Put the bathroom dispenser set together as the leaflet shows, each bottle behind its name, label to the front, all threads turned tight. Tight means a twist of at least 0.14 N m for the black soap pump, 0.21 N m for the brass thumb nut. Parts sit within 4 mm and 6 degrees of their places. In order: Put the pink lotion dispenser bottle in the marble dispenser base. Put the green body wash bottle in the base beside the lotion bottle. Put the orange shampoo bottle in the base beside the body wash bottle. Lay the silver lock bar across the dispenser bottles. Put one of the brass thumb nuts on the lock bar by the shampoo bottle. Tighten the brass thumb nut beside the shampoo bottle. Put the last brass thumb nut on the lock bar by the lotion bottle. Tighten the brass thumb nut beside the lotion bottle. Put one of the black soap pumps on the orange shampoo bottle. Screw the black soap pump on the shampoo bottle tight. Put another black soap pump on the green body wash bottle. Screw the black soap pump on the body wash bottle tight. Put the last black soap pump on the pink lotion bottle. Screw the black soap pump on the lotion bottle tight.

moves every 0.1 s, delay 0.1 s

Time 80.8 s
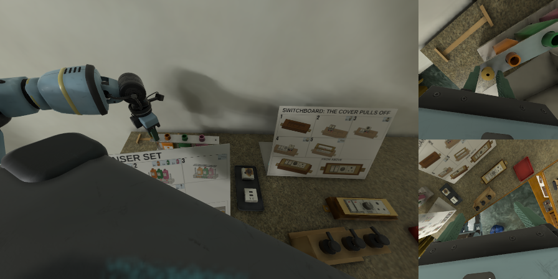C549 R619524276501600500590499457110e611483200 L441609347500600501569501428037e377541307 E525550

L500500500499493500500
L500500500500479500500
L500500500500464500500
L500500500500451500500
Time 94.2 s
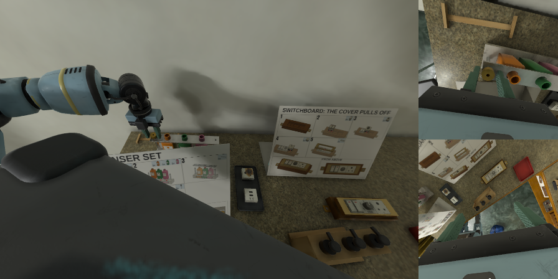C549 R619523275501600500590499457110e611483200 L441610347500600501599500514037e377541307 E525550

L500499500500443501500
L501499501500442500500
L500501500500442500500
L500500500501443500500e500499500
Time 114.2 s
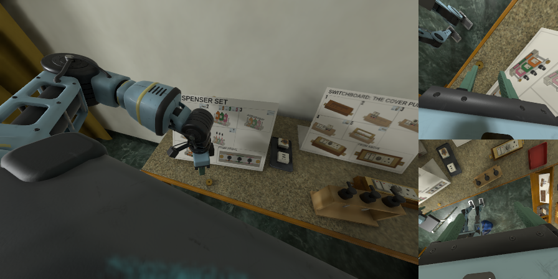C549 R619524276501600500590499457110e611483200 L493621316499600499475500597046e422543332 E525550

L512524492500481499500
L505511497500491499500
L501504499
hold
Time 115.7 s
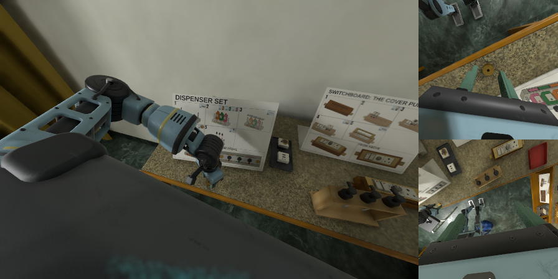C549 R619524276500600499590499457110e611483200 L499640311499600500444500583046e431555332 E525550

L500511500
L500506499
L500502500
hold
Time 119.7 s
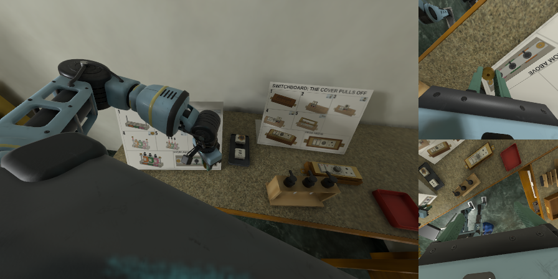C549 R619524276500600500590499457110e613483199 L497623320499600500444499583025e429545334 E525550

B523465468
B521468470
B519472473
B516475477
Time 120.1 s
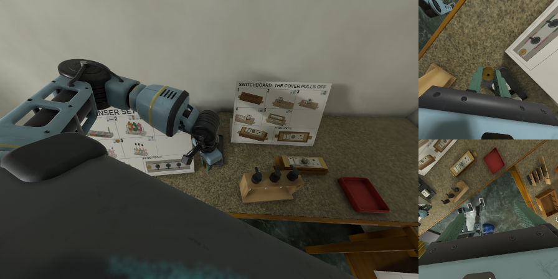C549 R619524276500600500590500457110e612483199 L496623320499600500444499583025e427545333 E525550

B514480481
B510485486
B507490491
hold
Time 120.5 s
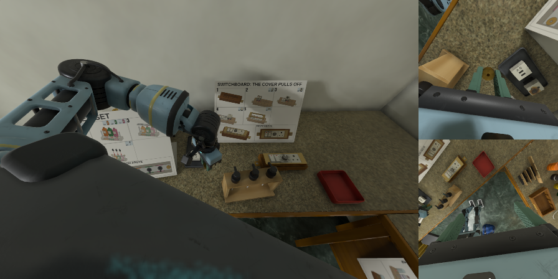C549 R619524276500600500590500457110e611483200 L496623320499600500444499583025e425545333 E525550

hold
hold
hold
hold
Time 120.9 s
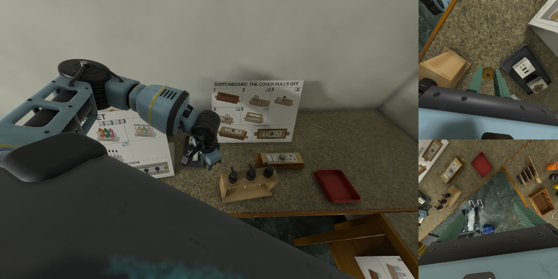C549 R619524276501600500590499457110e612483200 L497623320500600501444499583025e425545333 E525550

hold
hold
hold
L499493502500498500500
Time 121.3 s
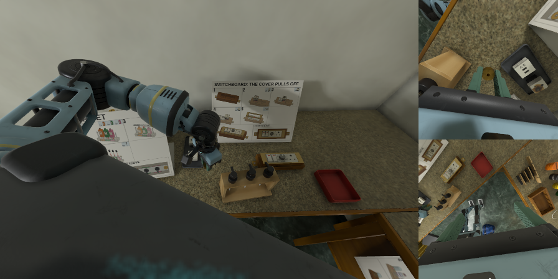C549 R619524276501600500590499457110e611483200 L497623320499600500444499583025e424545332 E525550

L498484506500495500500
L494476517500484500500
L488472530500472500500
L482472543500459500500
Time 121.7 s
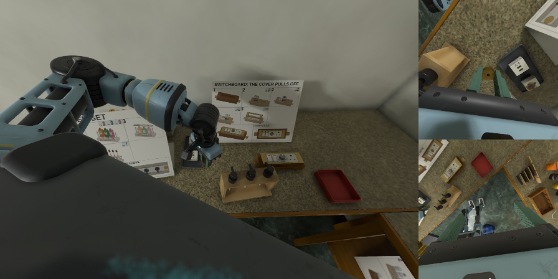C549 R619524276500600500590499457110e611483200 L495615325500600500431499572025e419541331 E525550

L477476551500451500500e477488493
L473477553500448500500e479489493
L471477552500447501500e481491493
L468478550500447501500e483493493
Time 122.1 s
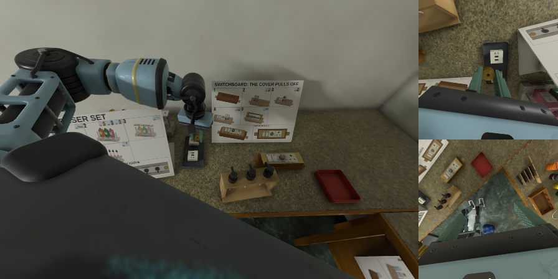C549 R619524276500600500590499457110e611483200 L484604346500600499400500508025e410537328 E525550

L466479548501447500500e484493493
L463484546501446500500e486496494
L461490544500447500500e489498495
L459496543500447500500e490499495
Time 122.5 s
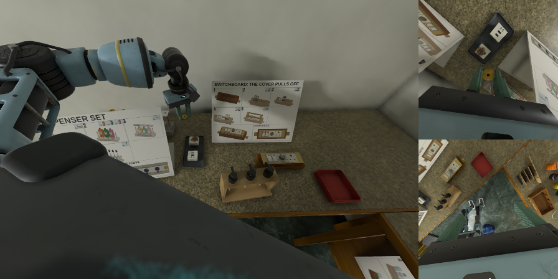C549 R619524276500600500590499457110e611483200 L469596367501600499425500434025e403535326 E525550

L457501540501448501500
L457505535501451501500
L462506530501457500500
L472506521501470500500
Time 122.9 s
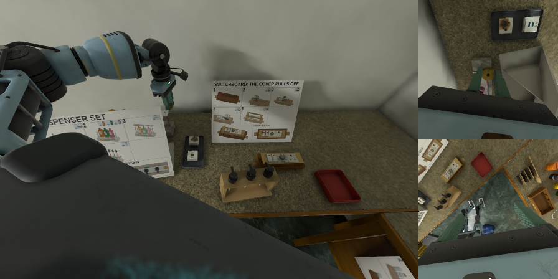C549 R619524276501600500590499457110e611483200 L451597383501600500491500400025e401536324 E525550

L484505512501483501500
L494503505500493501500
L499501501500498500500
hold
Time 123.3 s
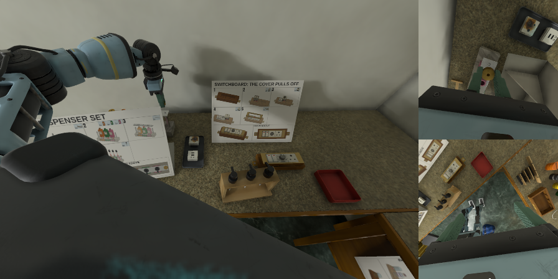C549 R619524276501600500590499457110e611483200 L445599388501600501514501401025e401537324 E525550

hold
hold
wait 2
L500503499
L500508499
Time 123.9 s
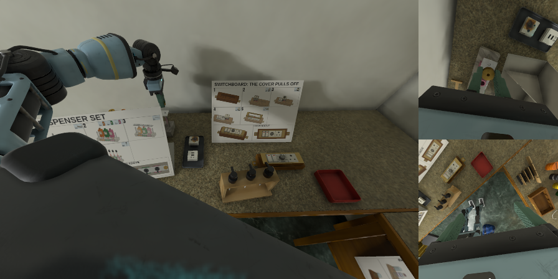C549 R619524276500600500590499457110e611483200 L445599388501600501514501401025e400537324 E525550

L499514499
L499517498
L500517498
L500513499
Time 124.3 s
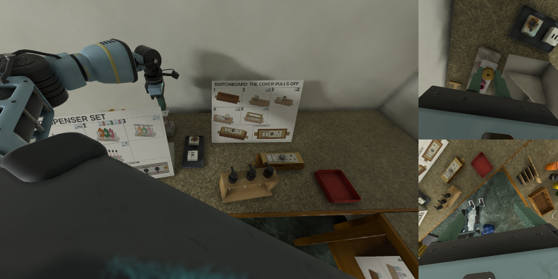C549 R619524276500600500590499457110e611483200 L444605387501600501514501401025e400539324 E525550

L500510500
L500507500
L501504500
L500502500
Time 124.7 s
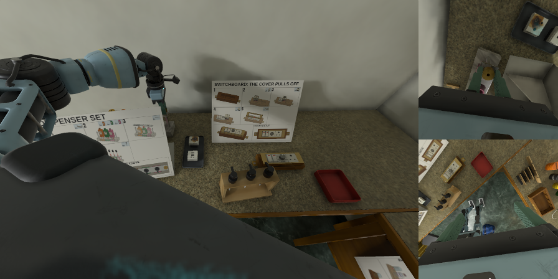C549 R619524276501600500590499457110e611483200 L445609387501600501514501401025e400541324 E525550

L500501500
hold
hold
L500501500500515500500
L500501500500531500500
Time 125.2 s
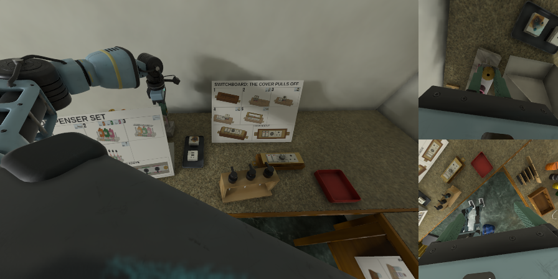C549 R619524276500600500590499457110e611483200 L445609387501600501506501400025e401541325 E525550

L500501499500544500500e500498500
L500500499500553500500
L500500499499558500500
L500500500499558499500
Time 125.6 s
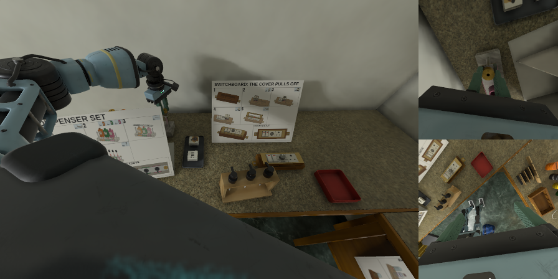C549 R619524276500600500590499457110e611483200 L445609387501600500437501422025e401541324 E525550

L500500500499558499500
L500500500500558500500
L500500500500558500500e502498501
L500500500499558499500
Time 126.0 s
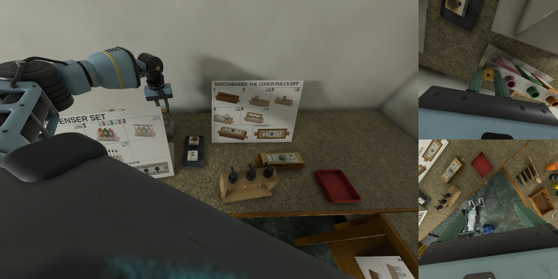C549 R619524276501600500590499457110e611483200 L445609387500600499400500497025e401542325 E525550

L500500500499558499500
L500500500500558499500
L501500500500559499500
L501500499499558499500
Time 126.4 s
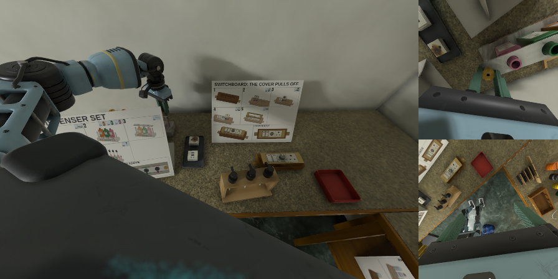C549 R619524276500600500590499457110e611483200 L445609387499600499433500574025e402542325 E525550

L501500499499558499500e501498500
L501500499499558499500
L501500499499558499500
L501500499499558499500
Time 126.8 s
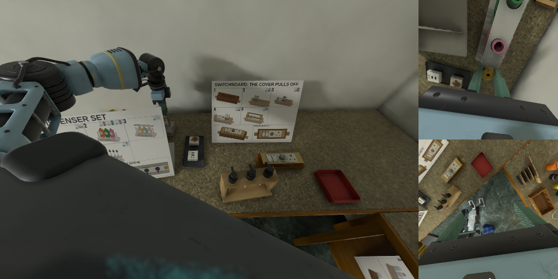C549 R619524276501600500590499457110e611483200 L445610387499600500502500600025e402542325 E525550

L501500499499558499500
L501500499499558499500
L501500498499558500500e499498500
L500500498499558500500
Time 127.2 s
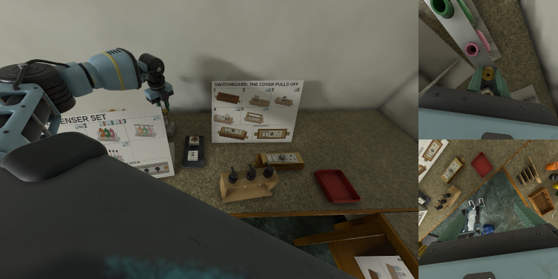C549 R619524276501600500590499457110e611483200 L445609387499600502583500555025e401543325 E525550

L500500498499558500500
L500500498499557500500
L500500498499549500500
L500500498499538500500
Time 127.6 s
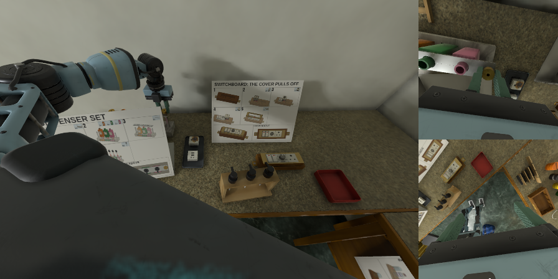C549 R619524276501600500590499457110e611483200 L445609387500600502597500478025e400543324 E525550

L500500498499521500500
L500500498499507501512
hold
hold
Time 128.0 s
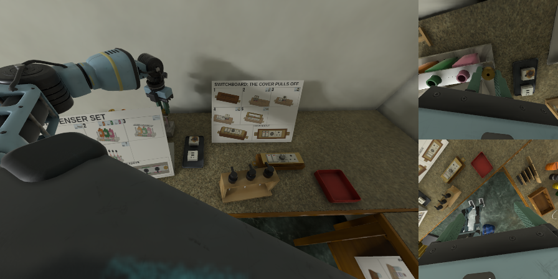C549 R619524276500600500590499457110e611483200 L445609387500600502591501459037e400543324 E525550

hold
L500500501500497500500
L500500501500484500500e501497500
L500500500500469500500
